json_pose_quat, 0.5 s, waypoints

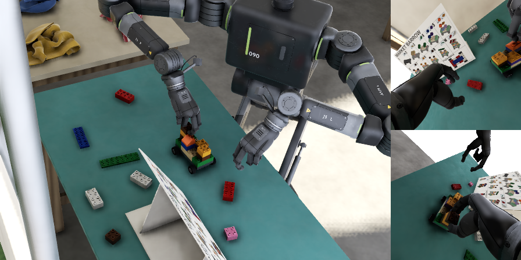R 317 -154 111, 0 0 -100, 48 88 0, 34, tips 15 22 124, 24 71 125, 7 71 125, -10 42 56, -22 42 51. L 400 83 150, 0 0 -100, -88 48 0, 45, tips 15 -17 124, 24 -77 126, 6 -76 126, -10 -40 66, -22 -40 59. Base. Camera 1529 339 1341, -68 -26 -69, -43 90 8
{"right": {"position": [0.317, -0.154, 0.111], "rotation": [0.001, -0.248, -0.969, 0.000], "gripper": 0.034, "thumb": [0.015, 0.022, 0.124], "index": [0.024, 0.071, 0.125], "middle": [0.007, 0.071, 0.125], "ring": [-0.010, 0.042, 0.056], "little": [-0.022, 0.042, 0.051]}, "left": {"position": [0.400, 0.083, 0.150], "rotation": [0.001, 0.510, -0.860, -0.001], "gripper": 0.045, "thumb": [0.015, -0.017, 0.124], "index": [0.024, -0.077, 0.126], "middle": [0.006, -0.076, 0.126], "ring": [-0.010, -0.040, 0.066], "little": [-0.022, -0.040, 0.059]}, "base": [0.000, 0.000, 0.000]}

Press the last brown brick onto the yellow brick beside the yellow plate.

{"right": {"position": [0.363, -0.189, 0.137], "rotation": [-0.001, -0.221, -0.975, -0.001], "gripper": 0.045, "thumb": [0.015, 0.017, 0.124], "index": [0.024, 0.077, 0.125], "middle": [0.007, 0.077, 0.125], "ring": [-0.010, 0.041, 0.065], "little": [-0.021, 0.040, 0.059]}, "left": {"position": [0.403, 0.083, 0.152], "rotation": [0.000, 0.502, -0.865, -0.002], "thumb": [0.015, -0.017, 0.125], "middle": [0.006, -0.077, 0.126], "ring": [-0.010, -0.040, 0.065], "little": [-0.021, -0.039, 0.059]}}
